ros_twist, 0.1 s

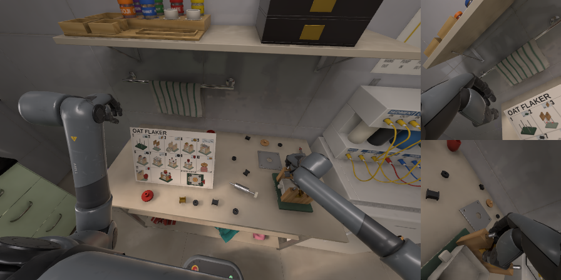R 563 -319 120, 0 -26 -97, 99 16 -4, 22, tips 16 26 123, 25 66 125, 6 64 125, -14 43 56. L 498 420 407, 32 10 -94, -91 -24 -34, 14, tips 16 -31 123, 25 -62 124, 6 -62 124, -13 -40 66. Base. Camera 129 12 739, 68 11 -73, 16 -99 0

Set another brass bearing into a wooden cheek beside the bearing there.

right_twist: {linear: {x: -0.001, y: 0.000, z: -0.010}, angular: {x: -0.01, y: 0.05, z: 0.00}}
right_gripper: {position: 0.007}
right_thumb: {thumb_x: 0.000, thumb_y: 0.000, thumb_z: 0.000}
right_index: {index_x: 0.000, index_y: 0.000, index_z: 0.000}
right_middle: {middle_x: 0.000, middle_y: 0.000, middle_z: 0.000}
right_ring: {ring_x: 0.000, ring_y: 0.000, ring_z: 0.000}
left_twist: {linear: {x: 0.000, y: 0.000, z: 0.000}, angular: {x: 0.00, y: 0.00, z: 0.00}}
left_gripper: {position: 0.014}
left_thumb: {thumb_x: 0.000, thumb_y: 0.000, thumb_z: 0.000}
left_index: {index_x: 0.000, index_y: 0.000, index_z: 0.000}
left_middle: {middle_x: 0.000, middle_y: 0.000, middle_z: 0.000}
left_ring: {ring_x: 0.000, ring_y: 0.000, ring_z: 0.000}
cmd_vel: {linear: {x: 0.000, y: 0.000}, angular: {z: 0.00}}
